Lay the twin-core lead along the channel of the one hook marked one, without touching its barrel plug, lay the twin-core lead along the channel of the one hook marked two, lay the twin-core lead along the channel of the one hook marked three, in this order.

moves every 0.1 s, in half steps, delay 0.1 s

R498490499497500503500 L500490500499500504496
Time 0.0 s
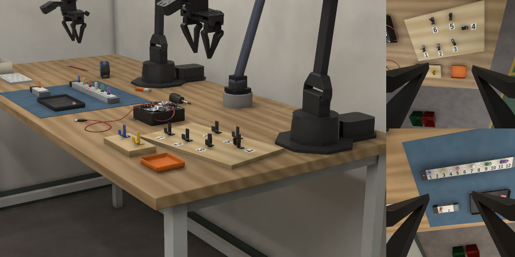C516 R394585833501600501550500413066 L505569647501600501549500413066

L486494514499502504500
L468502536498504506493
L445512563495508509500
L425522586495512512495
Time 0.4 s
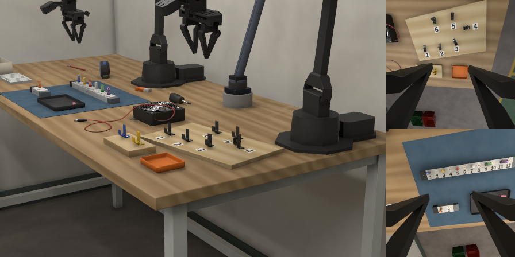C516 R394585833501600501550500413066 L503569649501600500549500413055

L415530596494514513500
L409536599494514513495
L407542599496514515500
L408546603496514515495
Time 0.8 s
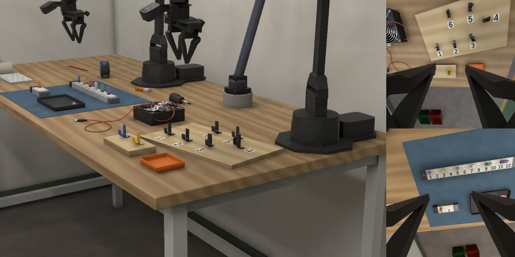C516 R394585833501600501550500413066 L492575662497600498544500410045

L408548603496514515500
L407550605496514515496
L407554602496512515500
L408558598497512513497
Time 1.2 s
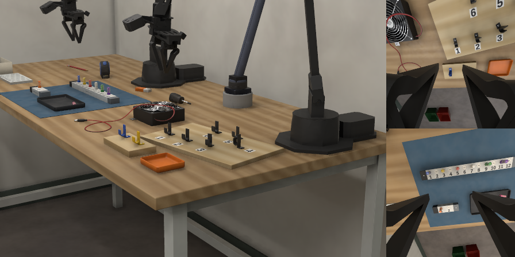C516 R394585833501600501550500413066 L477586681491599496537500407036

L411558597497512513500
L414558597497512513500
L414556600498510514500
L412556602498510514496
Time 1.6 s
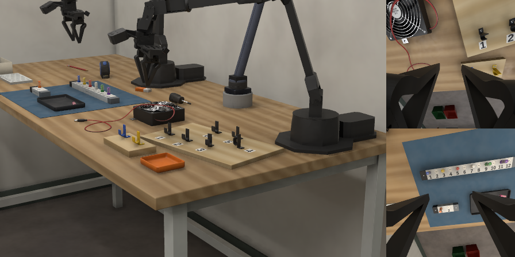C516 R394585833501600501550500413066 L465596694486599495532499405033

L408556600498510514500
L408558598500510513500
L412562596500510513500
L418568595498508512500
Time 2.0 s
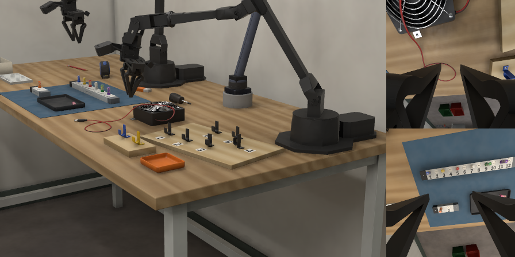C516 R394585833501600501550500413066 L450609712481598494526500403029

L426564589498508512500
L437556578499506510500
L455536557
L472512531502502507500
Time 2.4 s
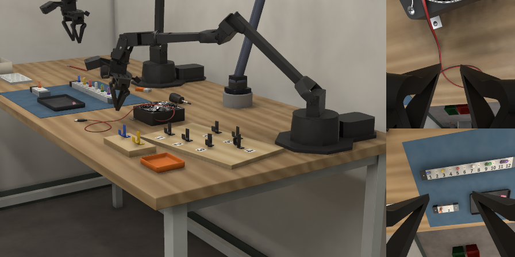C516 R394585833501600501550500413066 L440622726477597494522499402029

hold
hold
L487482503501500506493
L475496505501506508500
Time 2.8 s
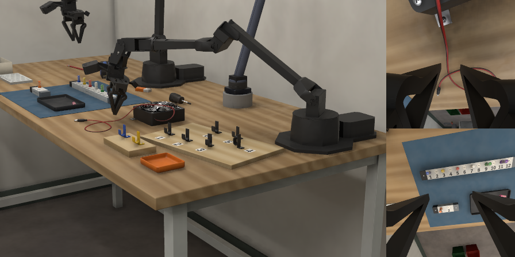C516 R394585833501600501550500413066 L438625728477597494521499402029

L464514506499512510494
L464524506501512511500
L471524504
L479514500
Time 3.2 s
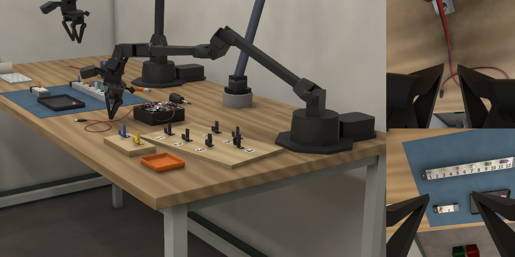C516 R394585833501600501550500413066 L435630729474597495516499401021

L484506500502502507479
L487504500
L489504501
hold
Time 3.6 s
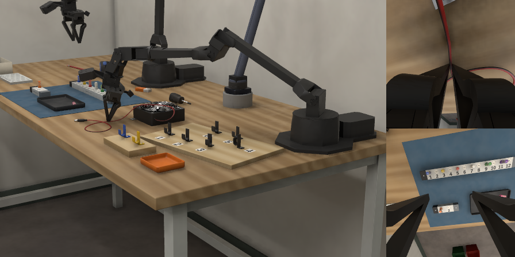C516 R394585833501600501550500413066 L433631729472596496515500401001

hold
hold
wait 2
L500478500
L504452498500498500500
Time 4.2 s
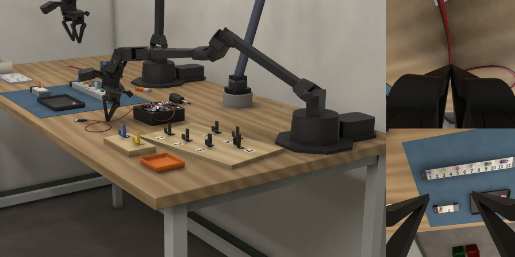C516 R394585833501600501550500413066 L433631729472596496515500401000

L513420490500490500500
L520390483500480503500
L522370477502470510500
L523370475504466511500
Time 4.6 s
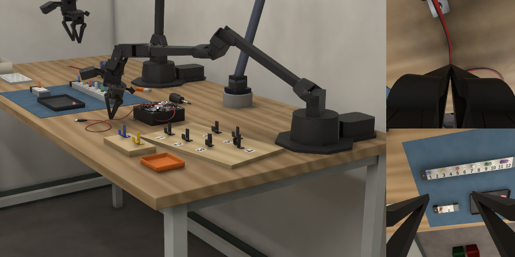C516 R394585833501600501550500413066 L436628727476597493521498402000

L518398481504474511500
L511428491
hold
hold
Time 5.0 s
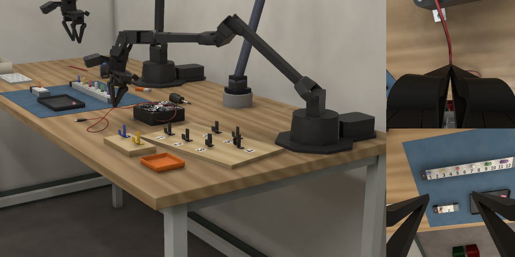C516 R394585833501600501550500413066 L439619724476596489535498406000

hold
hold
hold
L507420501502494510500
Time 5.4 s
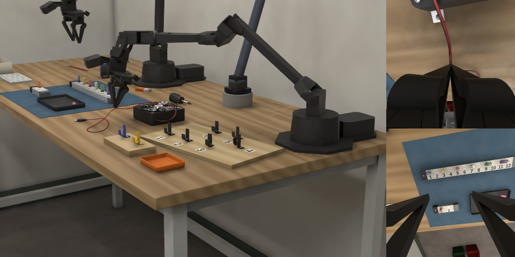C516 R394585833501600501550500413066 L440620723477597489535498406000

L522394495504486508500
L543360486504478508500
L555342478504472508500
L564334467504466508500
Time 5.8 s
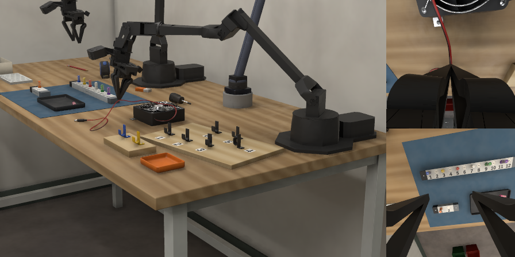C516 R394585833501600501550500413066 L444611722478597487543498410000

L567336457502462507500
L568340447502460507500
L567346436502458507500
L565358422503454505500
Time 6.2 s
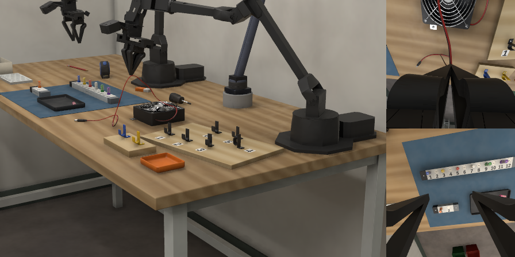C516 R394585833501600501550500413066 L454591716481597482561498421000

L564372410503450505500
L565394401503448505500
L563412396503448505500
L558430390503448505500
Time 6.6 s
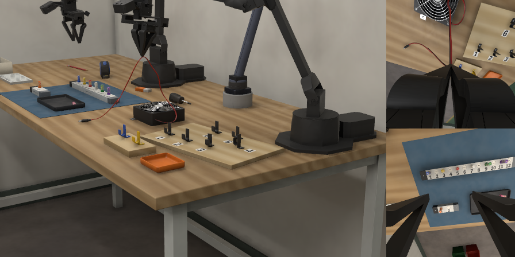C516 R394585833501600501550500413066 L464576703487597478580498441000

L553442383503450505500
L546450377503448505500
L541454373503448505500
L541456373503448505500
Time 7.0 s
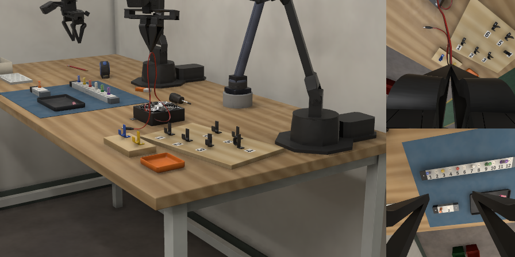C516 R394585833501600501550500413066 L471571685494597476594498466000

L544458375503450505500
L550472378502450507500
L555490379502452507500
L553520383502454507500
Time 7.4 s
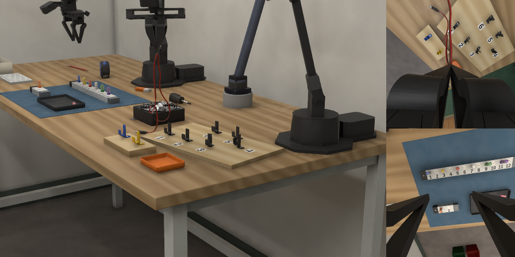C516 R394585833501600501550500413066 L477569664501597476600497494000

L550546388502458507500
L545570399502464507500
L545584412502470507500
L542592425501474508500
